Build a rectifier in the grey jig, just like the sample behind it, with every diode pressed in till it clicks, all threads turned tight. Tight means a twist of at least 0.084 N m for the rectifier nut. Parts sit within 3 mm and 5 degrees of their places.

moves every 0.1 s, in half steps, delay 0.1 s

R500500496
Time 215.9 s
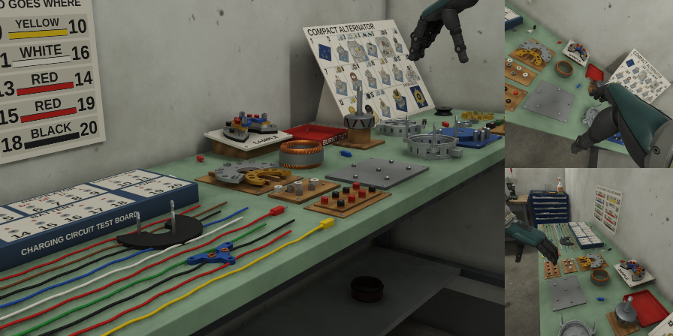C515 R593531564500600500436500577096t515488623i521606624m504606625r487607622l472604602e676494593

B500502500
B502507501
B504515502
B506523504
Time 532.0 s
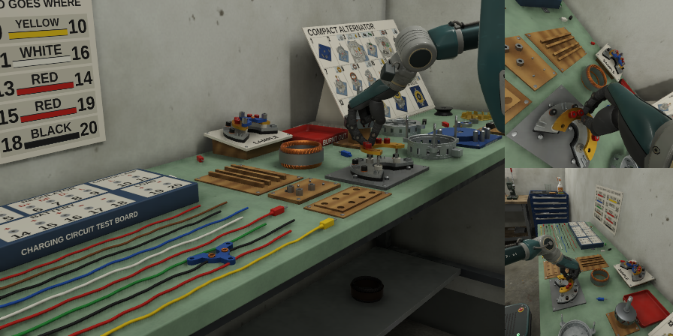C515 R560575572506599508416501554004t517539623i522552622m508563625r489543556l478542550e659512550

R500500494
R502498494500502500500
R504498496500504500500
R504498498500502500500
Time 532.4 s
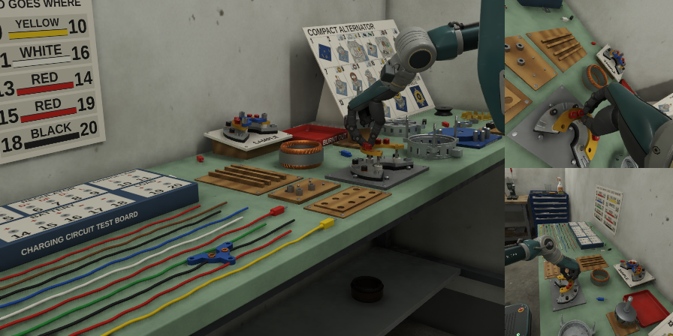C515 R560576572506599508416501555004t517539623i522552621m508563626r489543556l478542550e659512550

R502498498500498500500
hold
R498500500
R498500500500502500500
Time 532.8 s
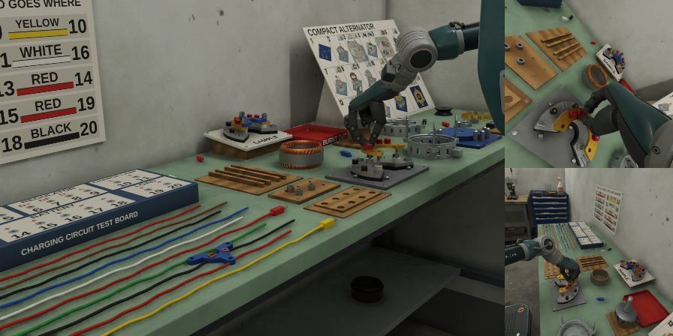C515 R560576572506599508416501554004t517539623i522552621m508563626r489543556l478542550e659512550

R498500498500504500500
R498498496502502500500
R500498492502498500500
R502498492500496500500
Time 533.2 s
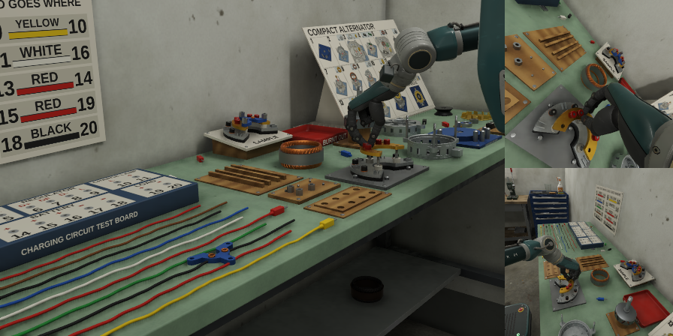C515 R560576573507599508417501555004t517539623i522552621m508563626r489543556l478542550e659512550

hold
R502498498500500500500
R502498500500504500500
hold
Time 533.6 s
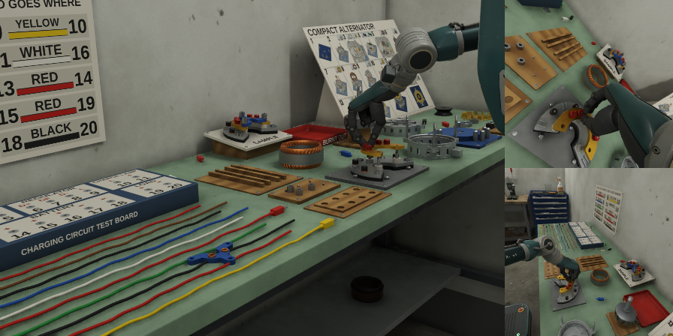C515 R560576572506599508416501554004t517539623i522552621m508563626r489543556l478542550e659512550

R500500498500500500500
hold
R500500496
hold
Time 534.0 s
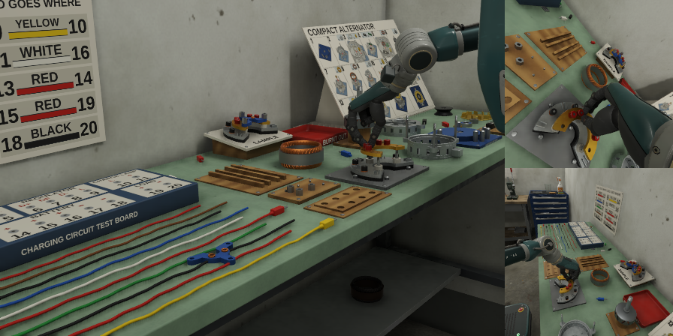C515 R560576572506599508416501555004t517539623i522552621m508563626r489543556l478542550e659512550

hold
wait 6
R500504498
R500512498
R500514496
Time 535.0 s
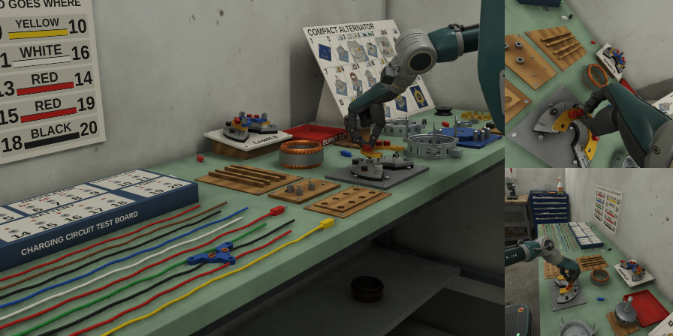C515 R560578572506599508416501555004t517539623i522552621m508563626r489543556l478542550e659513550

R500510496
hold
hold
hold
